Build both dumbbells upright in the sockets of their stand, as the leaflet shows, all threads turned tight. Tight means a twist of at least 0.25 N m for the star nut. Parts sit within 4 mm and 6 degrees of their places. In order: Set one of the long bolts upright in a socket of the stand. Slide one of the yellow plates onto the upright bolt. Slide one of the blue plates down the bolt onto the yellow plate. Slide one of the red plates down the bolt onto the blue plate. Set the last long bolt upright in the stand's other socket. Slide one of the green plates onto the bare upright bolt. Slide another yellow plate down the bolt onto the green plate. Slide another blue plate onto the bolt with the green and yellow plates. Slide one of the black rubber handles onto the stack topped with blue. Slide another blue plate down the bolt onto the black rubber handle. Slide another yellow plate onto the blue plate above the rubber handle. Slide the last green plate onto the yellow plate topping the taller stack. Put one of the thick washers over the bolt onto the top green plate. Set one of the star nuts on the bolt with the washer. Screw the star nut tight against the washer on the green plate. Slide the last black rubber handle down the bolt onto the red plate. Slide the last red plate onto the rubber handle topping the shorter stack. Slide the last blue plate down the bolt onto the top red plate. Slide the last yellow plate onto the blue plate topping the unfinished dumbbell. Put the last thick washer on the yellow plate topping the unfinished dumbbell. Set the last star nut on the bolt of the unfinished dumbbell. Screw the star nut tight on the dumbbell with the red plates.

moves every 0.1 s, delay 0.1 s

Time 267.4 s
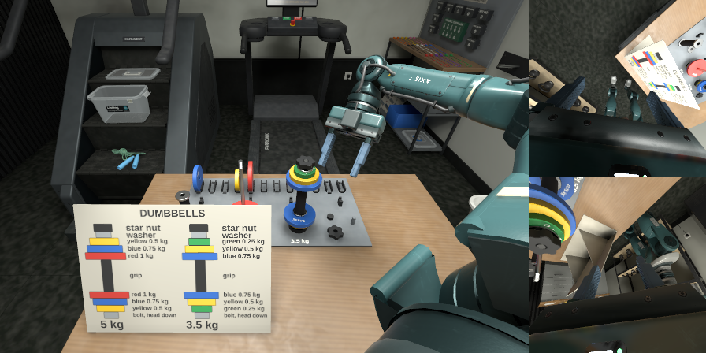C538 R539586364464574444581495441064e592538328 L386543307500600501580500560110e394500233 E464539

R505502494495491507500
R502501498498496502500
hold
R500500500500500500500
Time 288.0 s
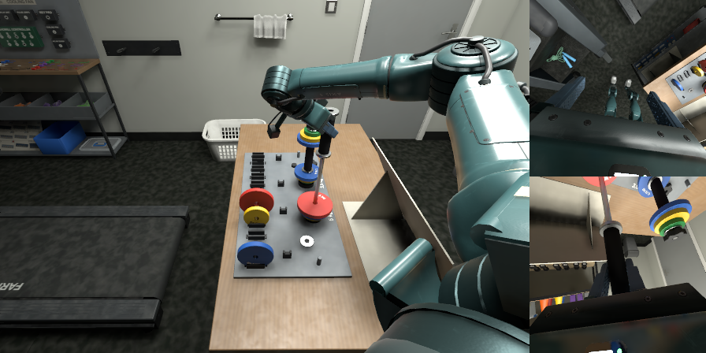C538 R540582402563567538450498586028e568529341 L386543307500600501580500560110e394500233 E464539

R500519499
R500532500499500499500
R500540501
R500546500500500500500e489514505
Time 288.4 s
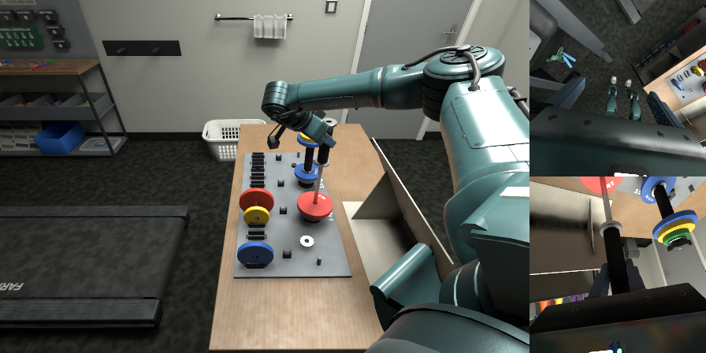C538 R540591402564567537450499586028e566532342 L386542307500600501580500560110e394500233 E464539

R500547499
R500547500
R500546500
R500544500
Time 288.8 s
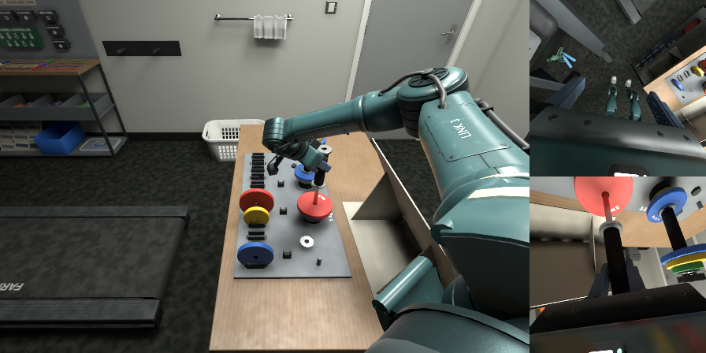C538 R540612402564567537450499587028e561539343 L386543307500600501580500560110e394500233 E464539

R500541500
R500532500
R500521500
R500510500
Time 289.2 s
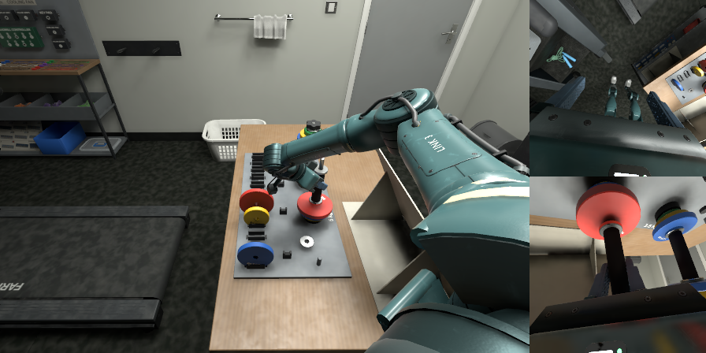C538 R540627402564567537450499587028e556547344 L386543307500600501580500560110e394500233 E464539

hold
hold
hold
R500501500500500500518
hold
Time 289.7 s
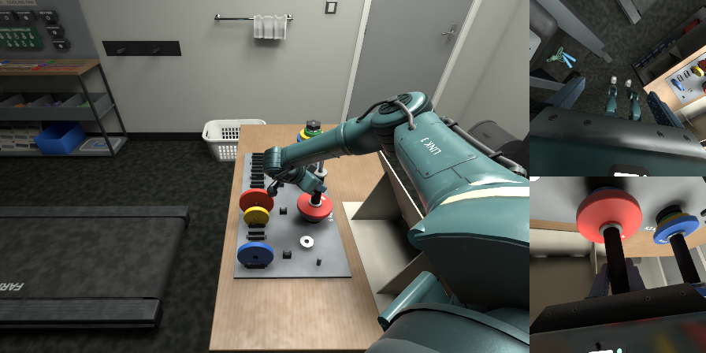C538 R540629402564567537450499587028e555549344 L386543307500600501580500560110e394500233 E464539

hold
hold
hold
hold
R496500498
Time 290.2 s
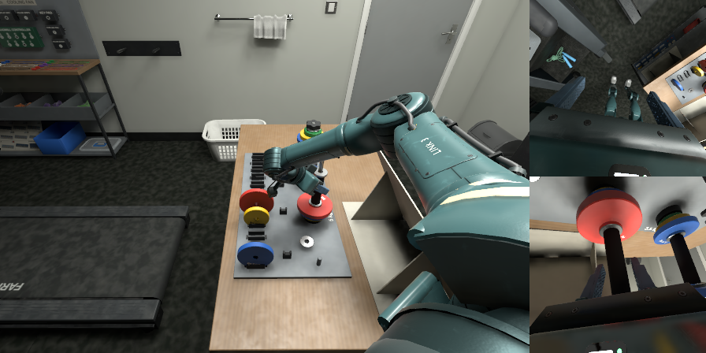C538 R540629402564567537450499587046e555549344 L386543307500600501580500560110e394500233 E464539

R490500494
R482500489
R476500486
R469500484499502503500
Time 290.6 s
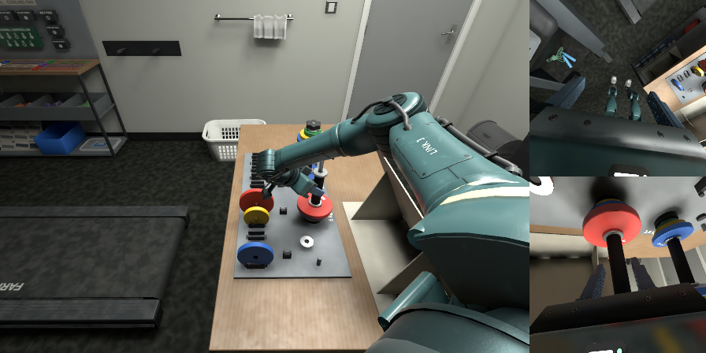C538 R535629398564568537450499587046e553549345 L386543307500600501580500560110e394500233 E464539

R463501484497505510500
R459502486495508517500
R458502490495511523500
R461501496495514526500
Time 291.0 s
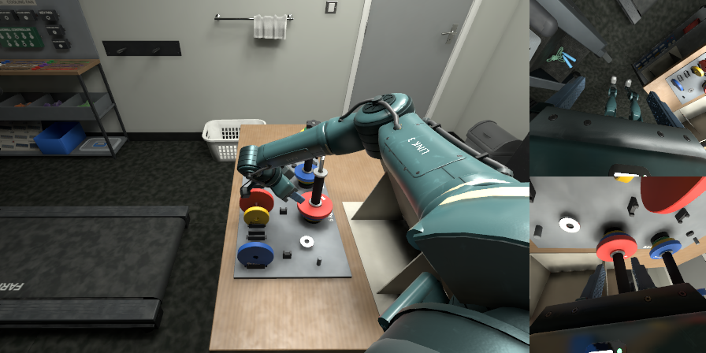C538 R519629392554579529458496590046e548549345 L386543307500600501580500560110e394500233 E464539

R467498504496515527500
R476495513497515527500
R484492523497515527500
R486493526496513528500
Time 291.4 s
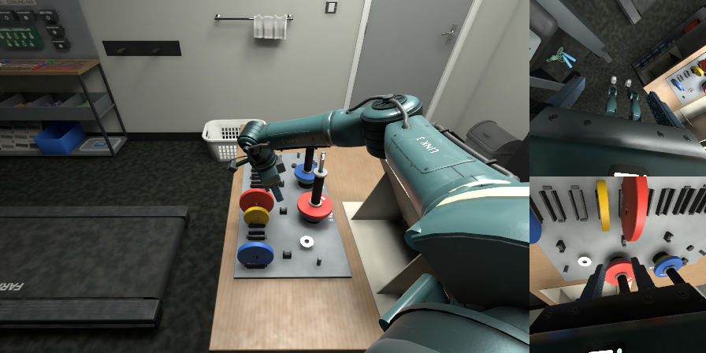C538 R507628395524596515481489598046e550550345 L386543307500600501580500560110e394500233 E464539

R483495522493511528500
R479498514491507526500
R477500507492505522500
R482502502494502515500
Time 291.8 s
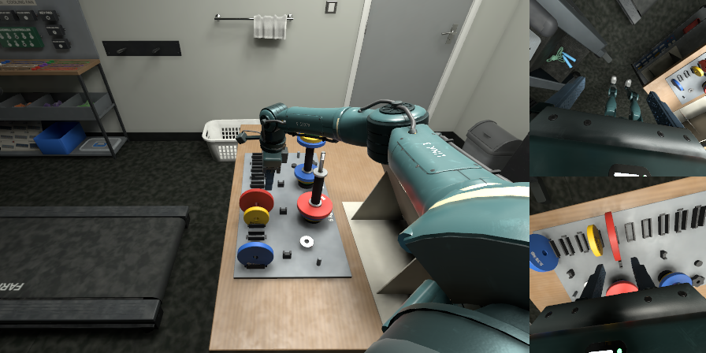C538 R499626403488599503498496600046e552552344 L386543307500600501580500560110e393500233 E464539

R491501500497501507500
hold
hold
hold
hold
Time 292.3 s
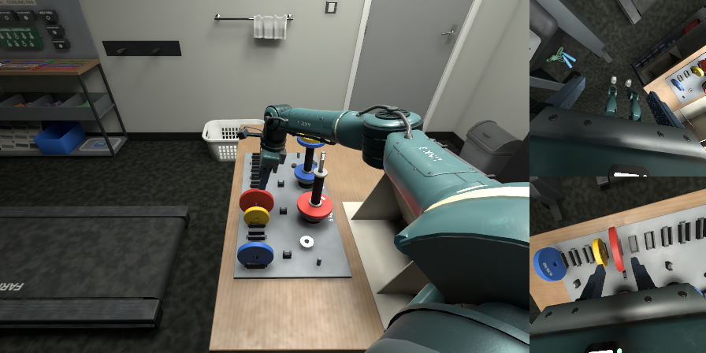C538 R496626403478598500500500600046e551555344 L386543307500600501580500560110e394500233 E464539

R499509500500500500486
R497518499
R495526499
R494527500
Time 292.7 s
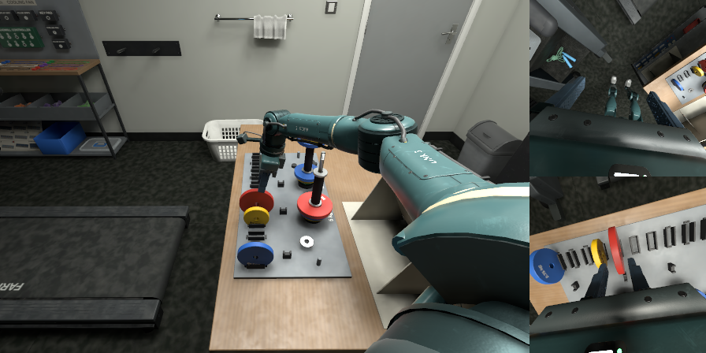C538 R495631403478598499500501600032e549557344 L386543307500600501580500560110e394500233 E464539

R494526500
R495521500501500501500
R497512500
R500504500
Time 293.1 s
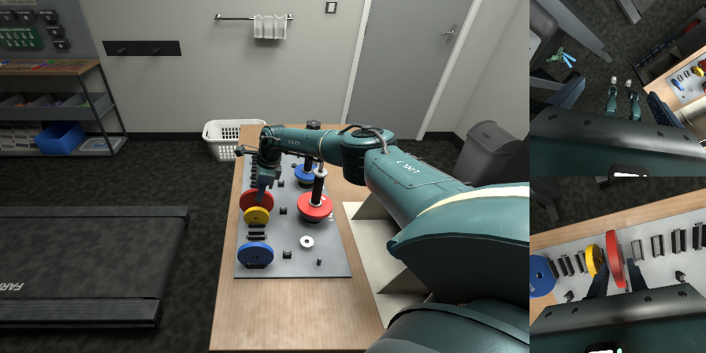C538 R493641403478597500500500600032e543562343 L386543307500600501580500560110e394500233 E464539

hold
hold
R500500500500500500468
hold
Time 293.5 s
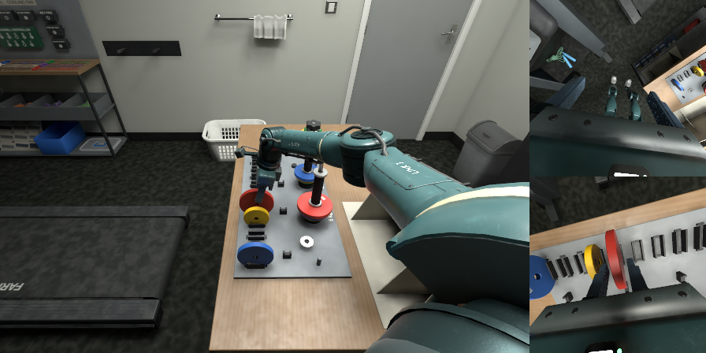C538 R493641403477597500500500600032e543563343 L386543307500600501580500560110e394500233 E464539

hold
hold
hold
hold
hold
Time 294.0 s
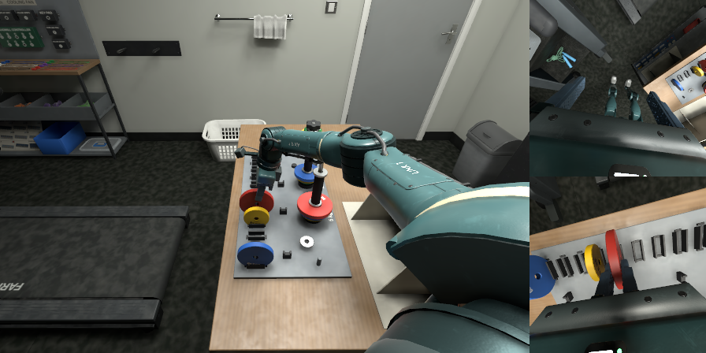C538 R493641403477597500500500600014e543563343 L386543307500600501580500560110e394500233 E464539

hold
R500498500
R500491500
R500480501501500499500
R499462504506501497500
R500448506513503494500e526465506
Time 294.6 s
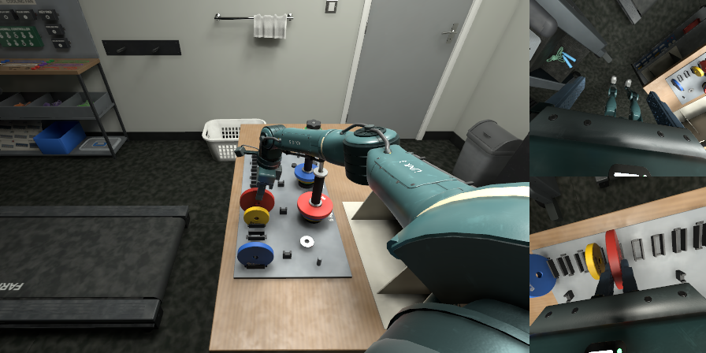C538 R493639402479598500500500600014e545561342 L386543307500600500580500560110e394500233 E464539

R504445509522506491500e529459505
R508444507526506488500e528462500
R513445504528507487500
R518446503529508488500
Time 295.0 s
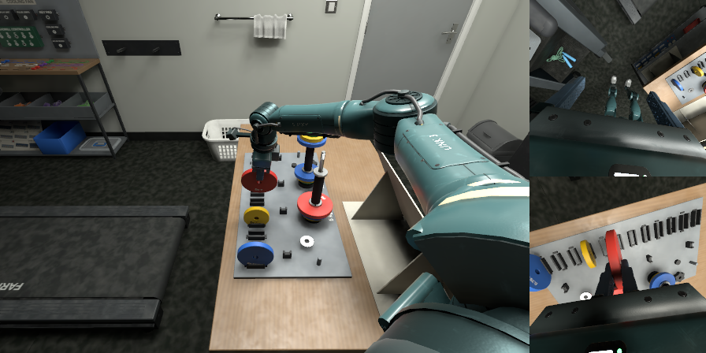C538 R495619405494596528505472596014e555546344 L386543307500600500580500560110e394500233 E464539

R526452499529509488500
R531455497529509489500
R536460494530509489500
R539466492531510490500
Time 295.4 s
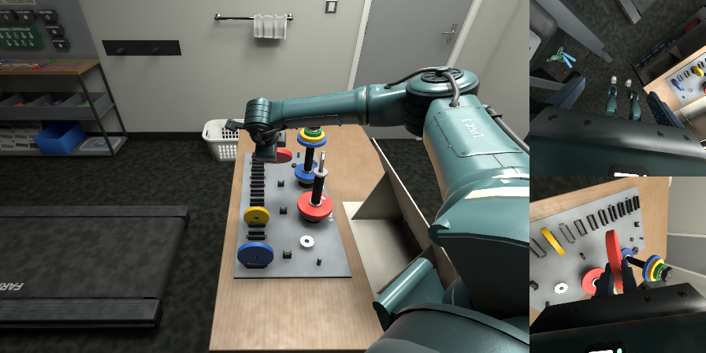C538 R505599405515576564507435575014e564539342 L386543307500600500580500560110e394500233 E464539

R542474489531511491500
R541481487530511492500
R533490487526510493500e502502499 Le500500501
R524496488521508495500e488488504
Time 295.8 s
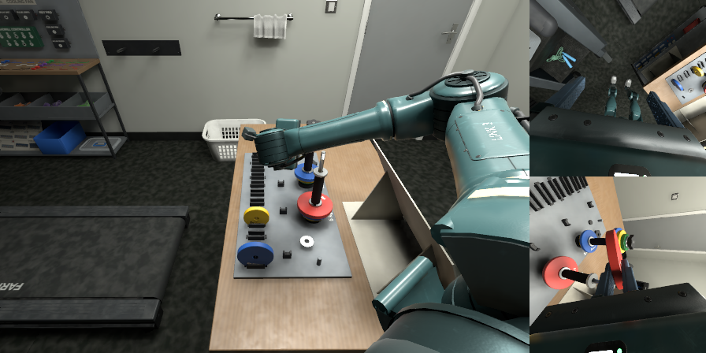C538 R522589401534540585506409540014e572540340 L386543307500600500580500560110e394500233 E464539

R520498489519507496500e479482507
R521499490519507496500e473485508
R520502490519507496500e472495508
R514502492516505497500e478503506
